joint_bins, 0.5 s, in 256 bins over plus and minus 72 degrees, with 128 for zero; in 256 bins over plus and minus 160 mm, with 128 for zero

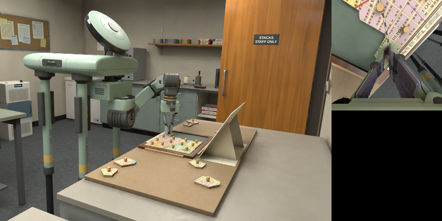R joints -95 105 53 141 51 100 3, 452 77 49, 0 0 -100, -83 -56 0, 8. Torso joints 600. Base. Camera 950 -1096 403, -40 90 -20, 91 41 4

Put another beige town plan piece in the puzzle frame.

128 128 128 128 128 128 128 41 128 128 128 128
